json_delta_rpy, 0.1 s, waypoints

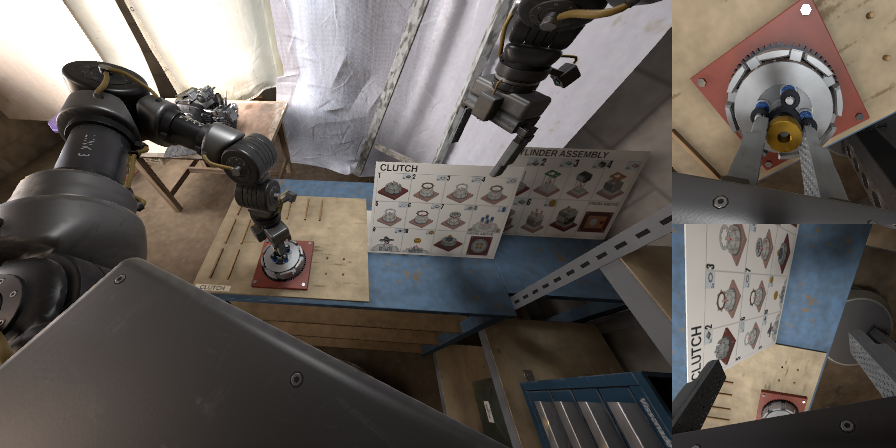R 590 -66 402, 0 0 -100, -71 -70 0, 110. L 367 323 123, 0 0 -100, -42 -91 0, 29. Base. Head 24 52. Camera 118 31 668, 56 25 -79, 41 -91 0

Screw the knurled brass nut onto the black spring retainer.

{"right": {"position": {"x": 0.8, "y": -0.8, "z": 0.5}, "rotation": {"roll": 0.1, "pitch": 0.0, "yaw": 0.5}}, "left": {"position": {"x": 1.5, "y": -0.3, "z": 0.8}, "rotation": {"roll": 0.3, "pitch": -0.4, "yaw": -30.5}, "grip": 0.00}, "base": {"forward": 0.3, "left": 0.0, "turn_left": 0.1}, "head": {"pan": -0.3, "tilt": 0.0}}
